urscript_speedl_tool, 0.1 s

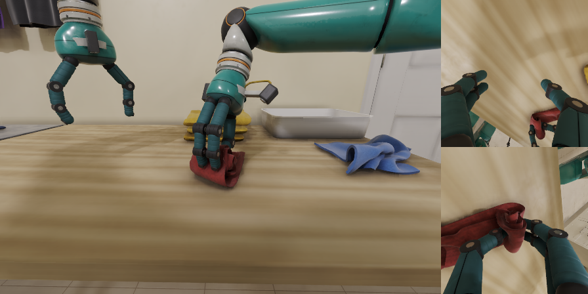R -11 113 292, -20 89 -40, -38 -45 -81, 15, tips 0 -16 145, 12 16 146, -12 16 146. L -236 44 376, 1 100 0, 69 -1 72, 91, tips 0 54 146, 12 -54 147, -12 -54 147. Base. Head 0 17. Camera 927, 0 30 96, 100 0 0

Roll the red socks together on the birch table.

speedl(in_tool([0.001, -0.013, -0.011, -0.44, -0.01, -0.08]), a=5) # right
rq_move(255) # right
set_thumb([0.000, 0.011, -0.006]) # right
set_index([0.000, -0.011, -0.002]) # right
set_middle([0.000, -0.011, -0.003]) # right
speedl(in_tool([0.000, 0.000, 0.000, 0.00, 0.00, 0.00]), a=5) # left
rq_move(70) # left
set_thumb([0.000, 0.000, 0.000]) # left
set_index([0.000, 0.000, 0.000]) # left
set_middle([0.000, 0.000, 0.000]) # left
set_base([0.000, 0.000, 0.00])
set_head([0.00, 0.00])
